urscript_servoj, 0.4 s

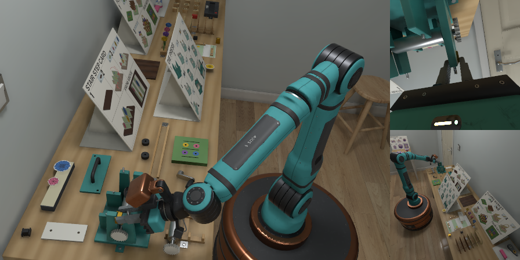R joints -25 -2 119 -82 43 104, 735 147 936, 84 -35 -41, 39 92 0, 22. Camera 801 752 1783, -28 -69 -66, -95 30 9
servoj([-0.4336, -0.0355, 2.0711, -1.4337, 0.7477, 1.8073])
rq_move(204)

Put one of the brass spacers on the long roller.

servoj([-0.4339, -0.0128, 2.1110, -1.5005, 0.7416, 1.8983])
rq_move(255)
